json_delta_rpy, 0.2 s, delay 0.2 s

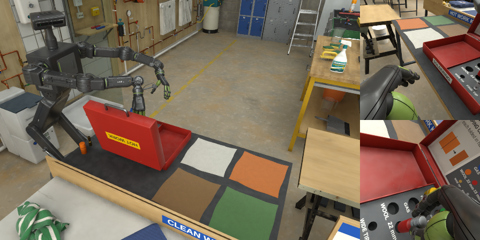R 637 -87 127, -5 0 -100, 46 -89 -2, 15, tips 16 30 124, 24 59 126, 6 62 126, -10 43 56, -22 42 51. L 642 189 149, -19 -58 -79, -96 29 2, 96, tips 15 12 123, 21 -106 124, 4 -106 125, -13 -107 122, -28 -104 102. Base. Camera 1242 -1270 996, -24 79 -56, 95 30 1

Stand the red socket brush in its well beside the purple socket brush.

{"right": {"position": {"x": 0.2, "y": 0.0, "z": -1.3}, "grip": 0.00}}
